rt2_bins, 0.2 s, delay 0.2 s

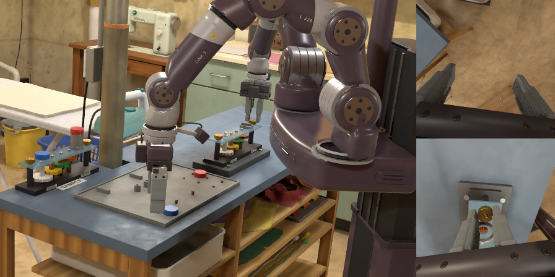R 69 -669 125, 0 2 -100, -92 38 1, 24. L 444 193 180, 0 0 -100, 0 100 0, 94. Base. Camera 551 1513 712, -15 -95 -29, -99 13 8

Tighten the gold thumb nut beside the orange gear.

0 128 128 128 129 128 48 203 128 128 128 128 128 128 0 128 128 128
